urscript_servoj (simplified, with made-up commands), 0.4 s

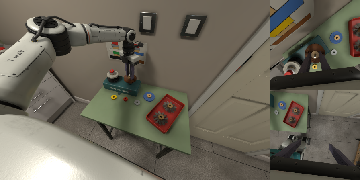R joints 143 67 -105 115 -56 112 -128, 320 -312 373, 0 0 -100, 0 -100 0, 128. L joints 102 29 -115 61 108 -79 4, 595 252 142, 0 0 -100, -41 -91 0, 32. Torso joints 338. Base. Head 22 48. Camera 143 30 546, 62 25 -74, 38 -93 0
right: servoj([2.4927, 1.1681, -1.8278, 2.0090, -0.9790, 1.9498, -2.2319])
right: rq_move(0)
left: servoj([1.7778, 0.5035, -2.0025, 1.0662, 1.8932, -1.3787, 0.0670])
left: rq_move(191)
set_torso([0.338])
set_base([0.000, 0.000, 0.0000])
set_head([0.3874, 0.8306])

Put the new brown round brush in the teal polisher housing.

left: servoj([1.7199, 0.5009, -2.0011, 1.0597, 1.8662, -1.3304, 0.0696])
left: rq_move(210)
set_base([0.000, 0.000, 0.0001])
